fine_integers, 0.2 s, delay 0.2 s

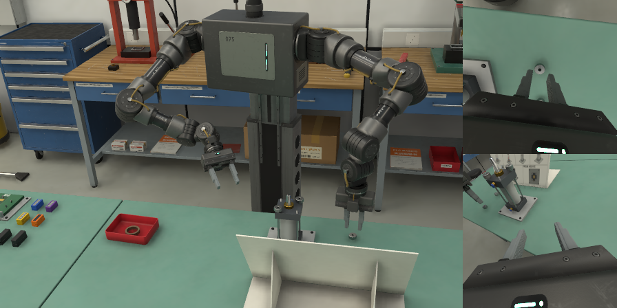R 453 53 128, 60 63 -50, 72 -69 0, 58. L 442 482 55, 0 0 -100, -6 100 0, 29. Camera 1760 751 1018, -79 -41 -47, -43 90 -6
45326,5276,12765,-22243,-9557,-12914,5793,44169,48212,5498,968,-31376,9,2938

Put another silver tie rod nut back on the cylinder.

45314,5262,12774,-22242,-9587,-12897,5794,44162,48169,4910,3155,-31231,14,2938
